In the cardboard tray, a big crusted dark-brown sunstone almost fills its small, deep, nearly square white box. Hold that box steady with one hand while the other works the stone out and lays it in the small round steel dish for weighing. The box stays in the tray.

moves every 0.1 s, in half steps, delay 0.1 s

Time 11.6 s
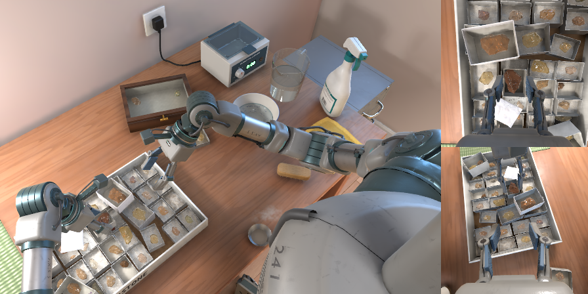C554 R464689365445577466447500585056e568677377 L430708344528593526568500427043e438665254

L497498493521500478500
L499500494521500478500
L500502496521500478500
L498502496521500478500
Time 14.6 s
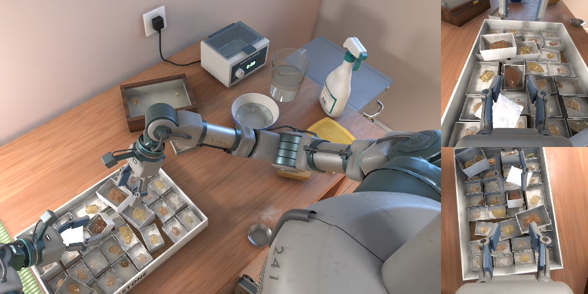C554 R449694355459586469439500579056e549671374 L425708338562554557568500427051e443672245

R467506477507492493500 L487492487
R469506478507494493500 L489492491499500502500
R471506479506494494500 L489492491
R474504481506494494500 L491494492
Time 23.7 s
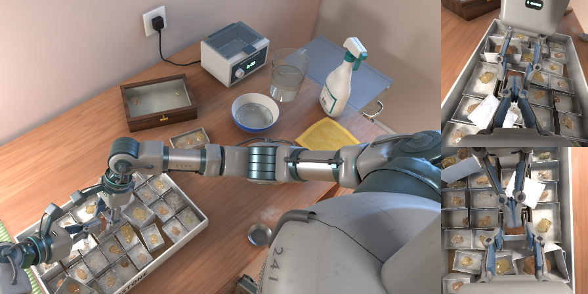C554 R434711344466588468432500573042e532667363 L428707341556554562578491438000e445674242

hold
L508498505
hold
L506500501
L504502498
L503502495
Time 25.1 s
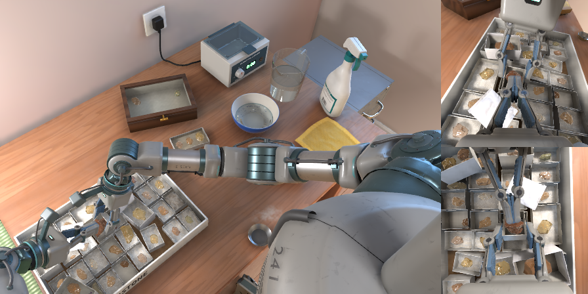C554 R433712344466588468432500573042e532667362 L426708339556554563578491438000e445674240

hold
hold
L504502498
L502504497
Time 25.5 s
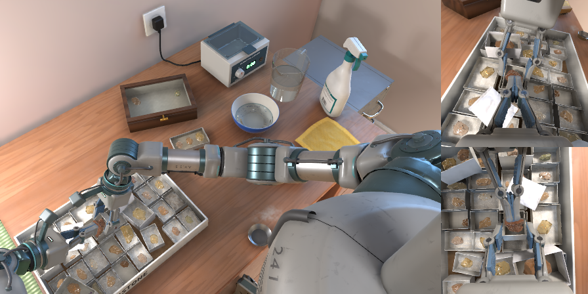C554 R433712344466588468432500573042e532667362 L426708338556554563578491438000e445674240

L501506494
hold
hold
L503500499
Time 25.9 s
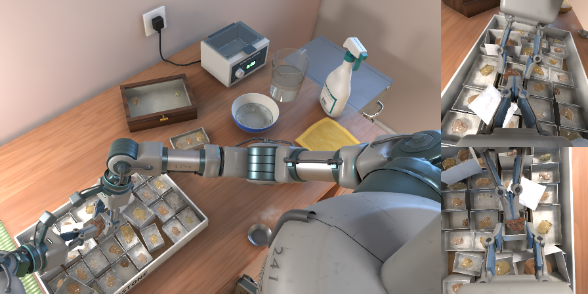C554 R433712344466588468432500573042e532667362 L425709337556554563578491438000e445674240

hold
hold
L499492497499502502500
L496486495
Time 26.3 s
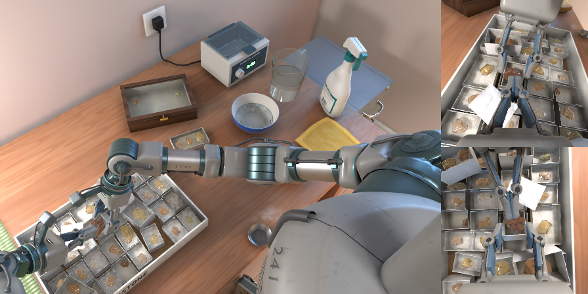C554 R433712344466588468432500573042e532667362 L425710337556554563578491438000e445674240

L496488495501502503500
hold
hold
hold
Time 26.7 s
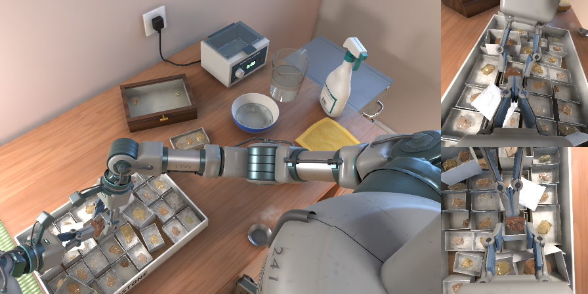C554 R433711344465588468432500573042e532667362 L424708337557554562577492437000e444673240

L501488503501508506540
L499482506504516509540
L499482509501516510540
L504486509500510507535
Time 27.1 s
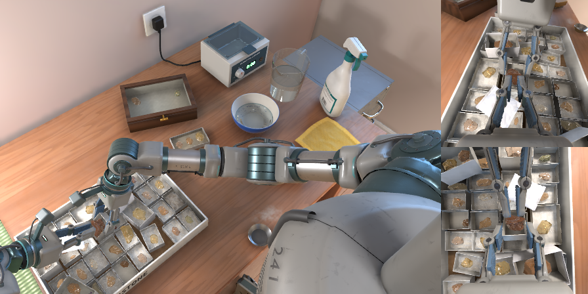C554 R433711344465588468432500573042e532667362 L424706337559556559572496431019e442672242

L505490508500506504500
hold
hold
hold
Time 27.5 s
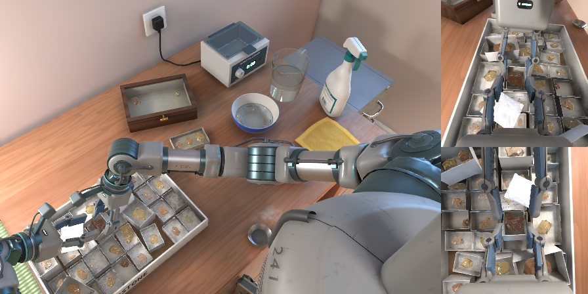C554 R433711344465588468432500573042e532667362 L424705339559558556570498428046e441670245

L508498503500490493500
L510500506501482487500
L512502507501480487500
L512502510500482488500
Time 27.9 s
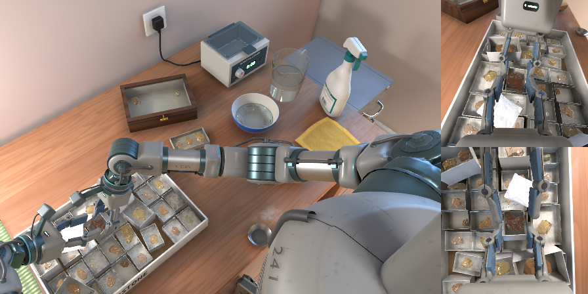C554 R433711344465588468432500573042e532667362 L425706340558554561575494434046e443672243

L511502509501488491500
L510502506501494494500
hold
L504498500
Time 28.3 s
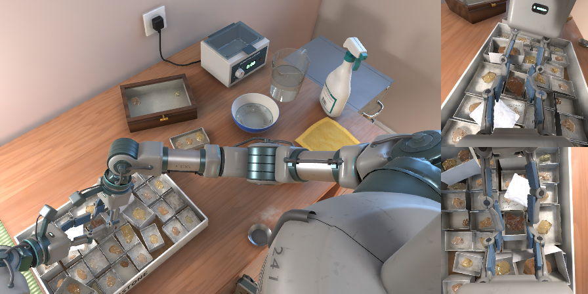C554 R433711344465588468432500573042e532667362 L426707341556550566579489440046e445674242

hold
hold
L503498499500500500479
hold
hold
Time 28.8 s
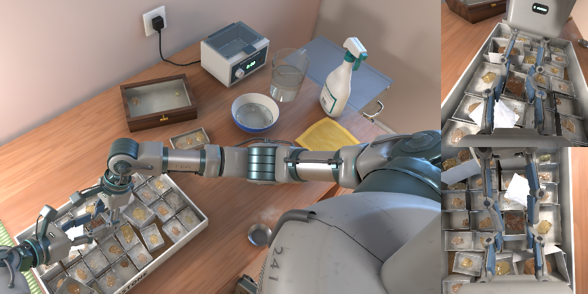C554 R433712344465588468432500573042e532667362 L427707341556550566579489440043e445675242

L504496500
hold
hold
hold
L503496499
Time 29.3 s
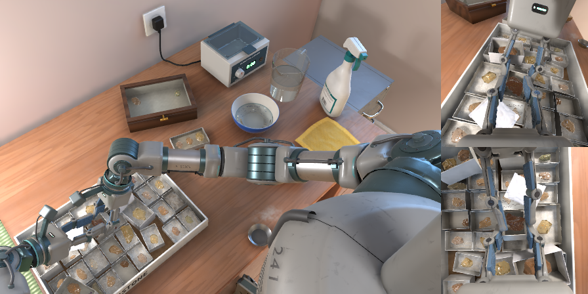C554 R433711344465588468432500573042e532667362 L426707341556550566580489440034e445675242

L503492499
L501488498
L499486497
L498484496
L498484496
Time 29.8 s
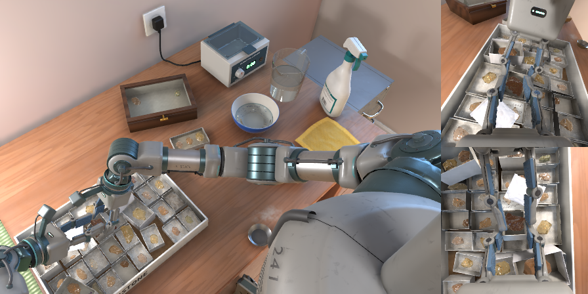C554 R433711343465588468432500573042e532667362 L426706341556550566579489440034e445674241

L499488497
hold
hold
L499488497
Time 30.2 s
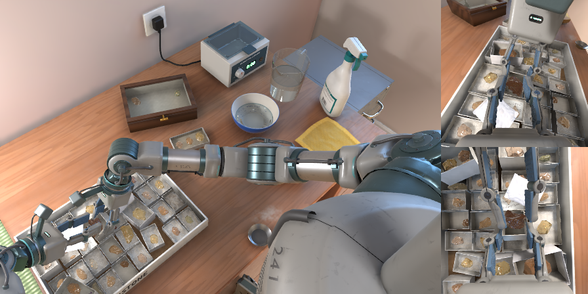C554 R433711344465588468432500573042e532667362 L425704340556550566579489440034e444674241

L495480492
L490474489e496496500
L489470488
L491472487
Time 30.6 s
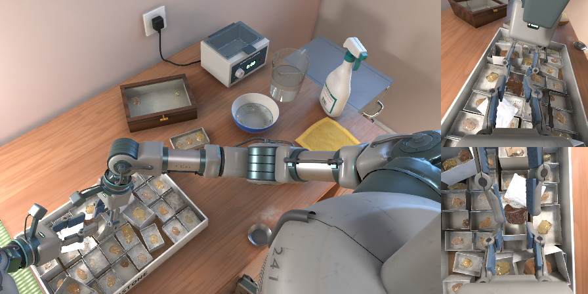C554 R433711344465588468432500573042e532667362 L424700339556550566580489440034e444673240

L491474487
L495484492
hold
hold
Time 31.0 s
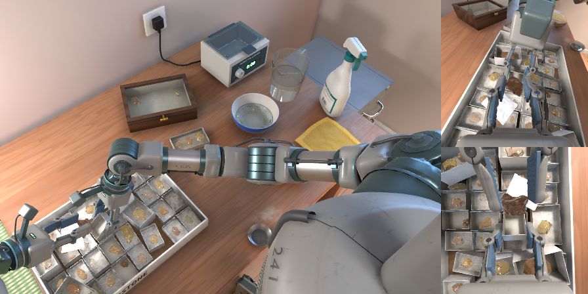C554 R433711344465588468432500573042e532667362 L422697337556550566579489440034e442672238

hold
R503496499500500500513 L511492493499500502500
R504494500 L521490485
R511478505 L533486474499500502500
R518460513e508500510 L546484465499500502500
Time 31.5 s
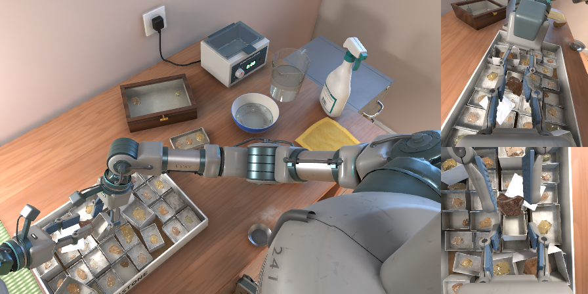C554 R433711344466588468432500573056e532667362 L423696335556551565580489440034e443672236

R527440521 L562480458495498504500
R534430528499502502500 L575478460492498505500
R546430543497506505500 L586474471489496507500
R558440558495512508500 L594474486485496509500e511498467
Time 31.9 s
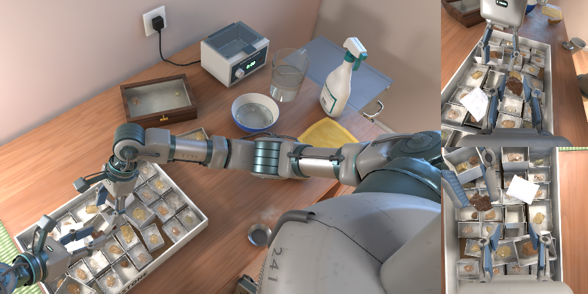C554 R438700348464588468433500574056e536667367 L435693327553555565581490442034e446672222

R566456567493516512500 L597476499481494512500e506500490
R570466572493518515500 L596480508480494513500e501504510
R572470573493520515500 L595482515479494515500e498510529
R571470575490520515500 L595486517479494515500
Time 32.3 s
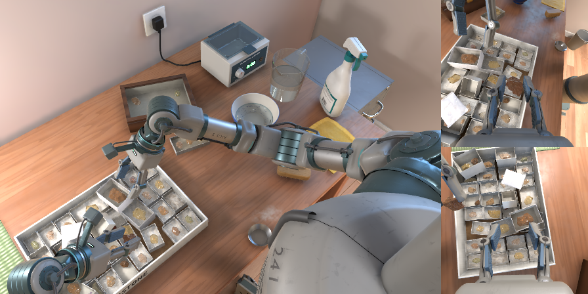C554 R451690361454583469441497581056e552671376 L456688326545567559584490447034e447672218

R571470575490520515500e584516517 L595490522480494513500
R570472572492520516500 L594496523483494513500
R569470571492520516500 L593500525483494513500
R569470574492520516500 L593502528484492511500
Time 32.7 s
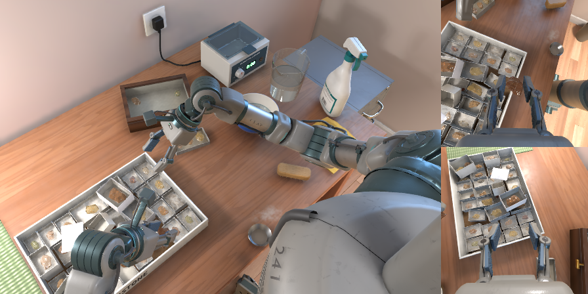C554 R466684377440575473455496589056e571674380 L476687330534580550588492453034e449676231

R567472570492520514500 L593504528484494511500
R565472569492518514500e567500499 L593506528483494513500
R560474563494516513500e557502496 L593506528483494513500e525500608
R553476555495516511500 L593508528484494511500e505476609
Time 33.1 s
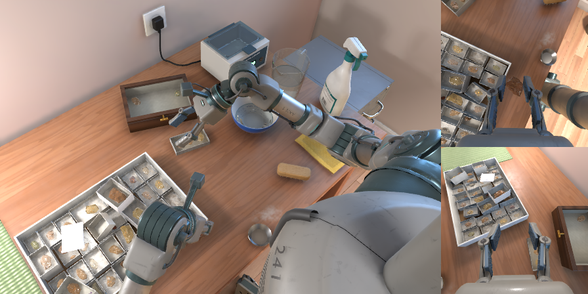C554 R480678393428566478469498595056e588675382 L496689336524588540591494458034e456682252

R545480545496514510500 L589512523485496509500e497462607
R538482538495512508500 L585516518485496509500e503458604
R530484531496510507500 L579520514486496508500e510460594
R521486523499506506500 L568522507487496506500e515464578
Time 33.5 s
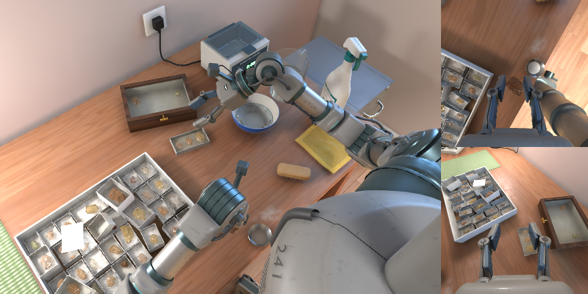C554 R491674404421560484479499598056e599674381 L516692342514594530593498463034e457675275

R511492509 L557522503490496505500e518470561
R503496499500502500500 L549522500492496505500e519474549
R499496497 L539518498493498503500e515476540
L527512498494500501500e509478534
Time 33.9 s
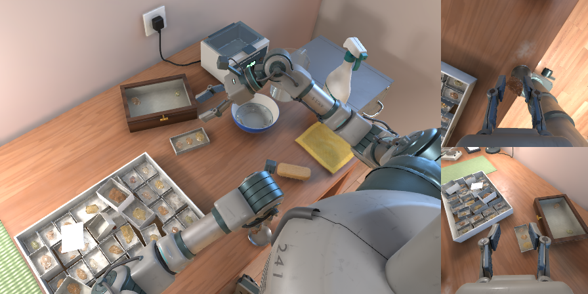C554 R494673408419557486482500598056e601674380 L529698344508597522594500466034e461669289

L515504498497500501500e503486521
Le502494508
hold
hold
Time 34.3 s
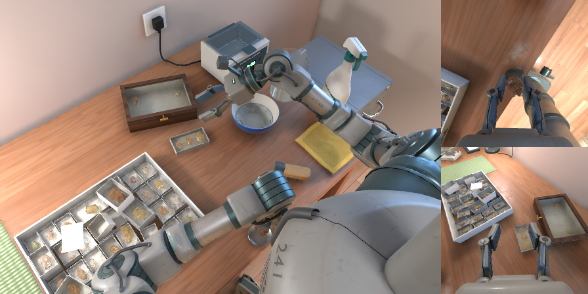C554 R494673408419557486483500598056e601674380 L533700344507598520594500466034e462666294

L499498497
hold
R498496496 L498498496
R499496494 L496498495
R499496494
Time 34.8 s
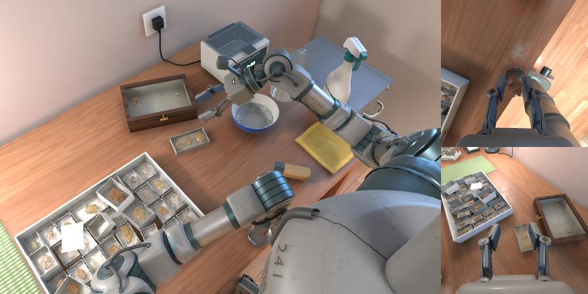C554 R494673408419557486483500598056e601674380 L533700344507598520594500466034e462666294

hold
hold
hold
L503514499494500501500
L504530500491500504500
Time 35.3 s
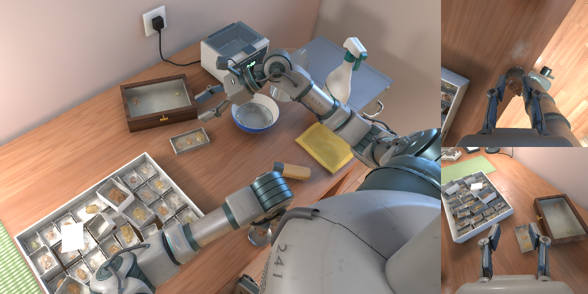C554 R493673407419557486483500598056e601674380 L532700344507598520594500466034e462666293

L506536501491500504500
L504534500491500504500
L504528500492500502500
L503520499494500501500
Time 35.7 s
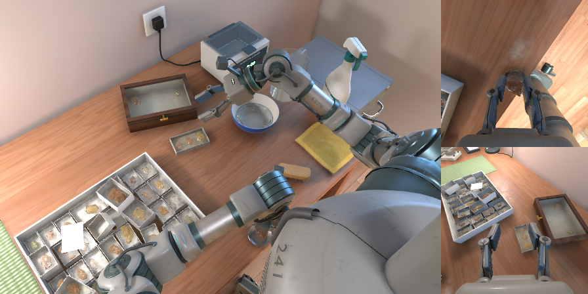C554 R493673407419557486483500598056e601674380 L533708345504599512594500466034e465667295

L501510498
hold
hold
hold
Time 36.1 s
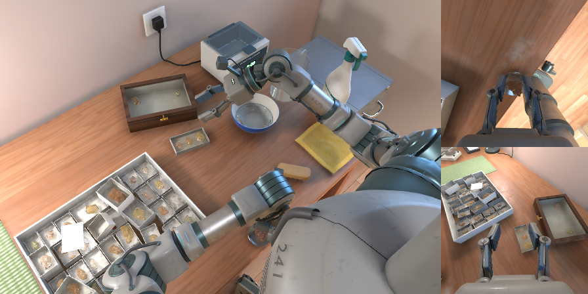C554 R493673407419557486483500598056e601674380 L534711345504599510594500466034e466668295

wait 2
L499500497
L499504497
L499506497
L501504498
L501504498
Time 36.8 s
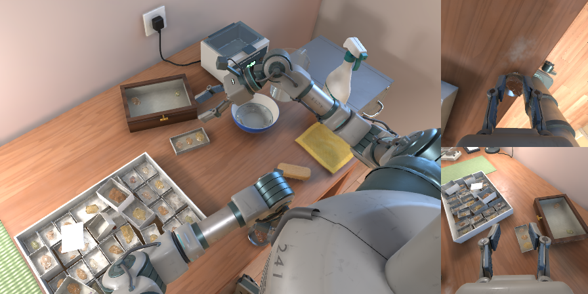C554 R493673407419557486483500598056e601674380 L534712345504599510594500466034e466668295

L501496498
hold
hold
L499498497
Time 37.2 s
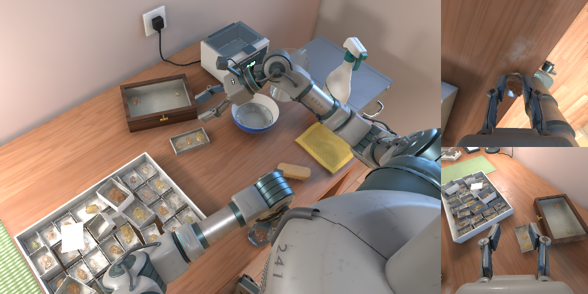C554 R493673407419557486483500598056e601674380 L534712345504599510594500466034e466668295

hold
hold
L501496498500500500519
hold
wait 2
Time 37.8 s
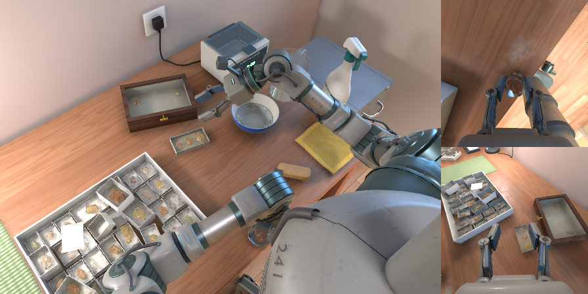C554 R493673407419557486483500598056e601674380 L534712345504599510594500466044e466668295

hold
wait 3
L500492496
L500476496
L495458497503502499500
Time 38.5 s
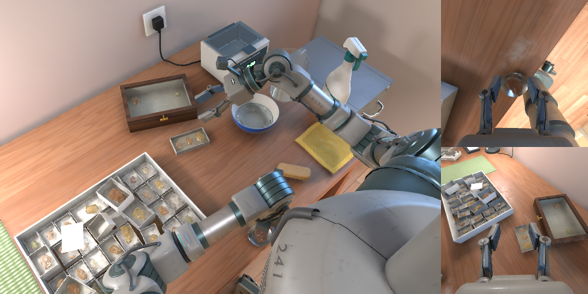C554 R493673407419557486483500598056e601674380 L534712345504599510594500466054e466668295

L480446494507504497500
L458444492509506494500
L430454487514508490500
L411466484517510487500
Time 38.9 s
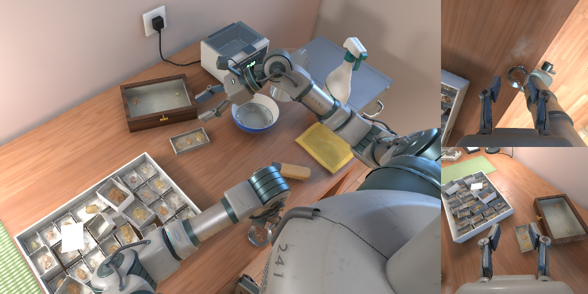C554 R494673407419557486483500598056e601674380 L529702344506599514593499464054e460664294

L403472482519510488500
L400476482519510488500
L402478483517512487500
L402478483517512487500
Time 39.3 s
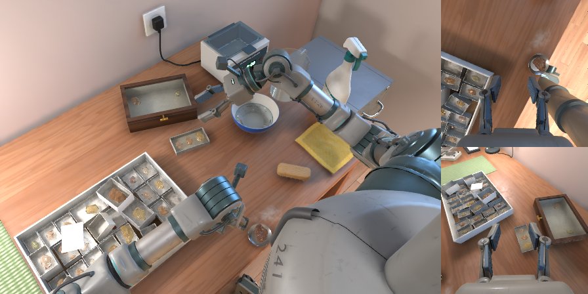C554 R493673407419557486482500598056e601674380 L509695341517595527590496456054e441660275

L402478483519512488500
L404480484519512488500
L401486485519510488500
L400494487518510486500
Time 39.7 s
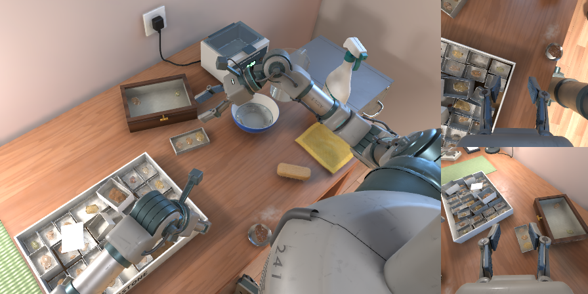C554 R493673407419557486483500598056e601674380 L488691338528588537585495448054e429653252

L400502490518512486500
L398508493520512487500
L399514496522512488500
L401516497522512488500
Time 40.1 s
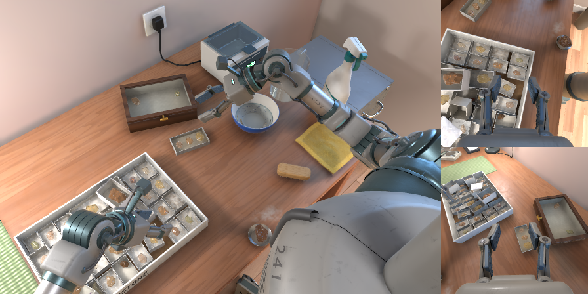C554 R493673407419557486483500598056e601674380 L466691337541579546580494440054e426648233

L402516495519512488500
L406514495519512488500
L409514498519512488500
L416516499519512488500
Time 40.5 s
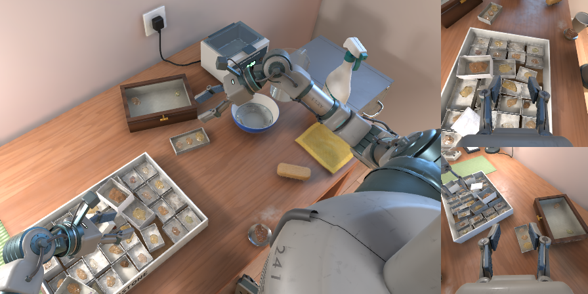C554 R493673407419557486483500598056e601674380 L444695336552567553574496433054e427649228

L425520500515510491500
L440524502513508494500
L464530508509504496500
L485536509504502498500
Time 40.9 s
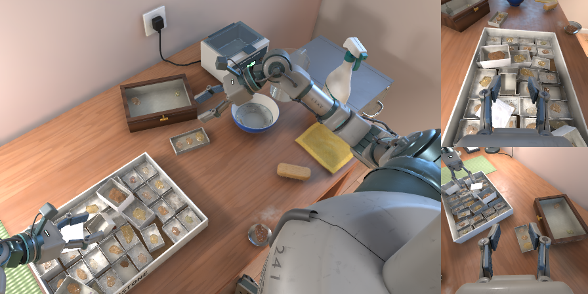C554 R493673407419558486483500598056e601674380 L427700336561556557569499427054e428653235

L498532511
L504524509502500501500
hold
L503500499
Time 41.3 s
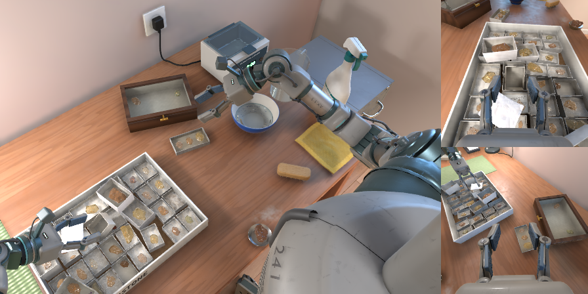C554 R493673407419558486483500598056e601674380 L424707339562553557568500427054e430657240

L501496498499500502500
hold
L504500500
L511508505
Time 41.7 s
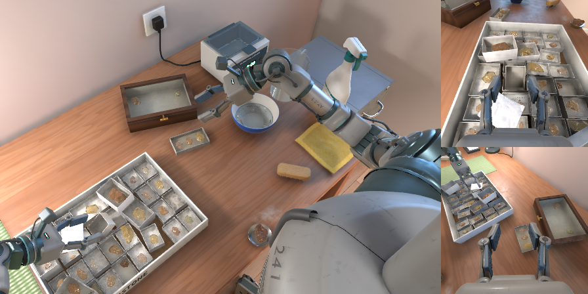C554 R493673407419558486483500598056e601674380 L424707339562554557568500427054e430657241

L517514511501500498500
L517516511
L514512508
L510504504
